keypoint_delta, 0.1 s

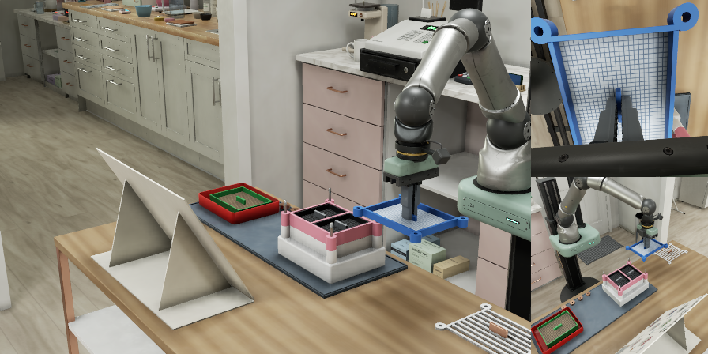R 284 593 1467, 0 100 -1, -83 -1 -56, 5. Base. Camera 771, -1 33 94, 100 2 0

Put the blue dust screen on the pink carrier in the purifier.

R467477529497500499505500504 B500500500
